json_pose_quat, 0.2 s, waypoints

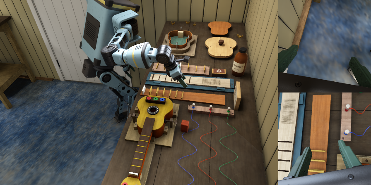R 80 -777 1032, 43 -25 -87, -51 -86 0, 57. L 260 272 361, 38 -36 -85, -70 -72 -1, 110. Base. Camera -541 -1515 1825, 32 68 -66, 86 -51 -10
{"right": {"position": [0.080, -0.777, 1.032], "rotation": [0.066, 0.932, -0.258, 0.247], "gripper": 0.057}, "left": {"position": [0.260, 0.272, 0.361], "rotation": [0.098, 0.891, -0.363, 0.256], "gripper": 0.110}, "base": [0.000, 0.000, 0.000]}

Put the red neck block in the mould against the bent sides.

{"right": {"position": [0.018, -0.860, 1.031], "rotation": [0.095, 0.902, -0.345, 0.241]}, "left": {"rotation": [0.098, 0.891, -0.363, 0.255]}}
